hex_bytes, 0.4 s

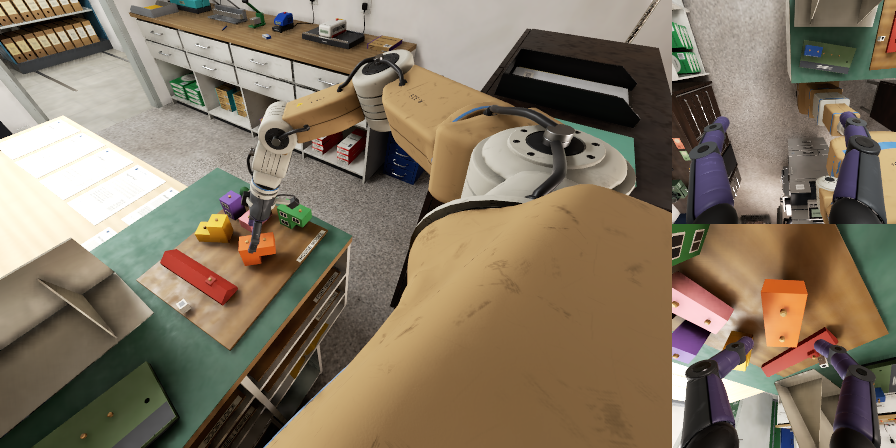R -212 557 453, -36 93 -8, 19 -1 -98, 72, tips 0 -44 146, 0 44 147. L -542 36 -224, 0 100 0, 56 0 83, 126, tips 0 75 146, 0 -74 147. Base. Head -56 49. Camera 666, 0 75 66, 100 0 0

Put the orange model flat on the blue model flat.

89B7DF99581B7EA7F28B480083D7F48007AF7F3805800801800800800000800800800800800800800800800800800
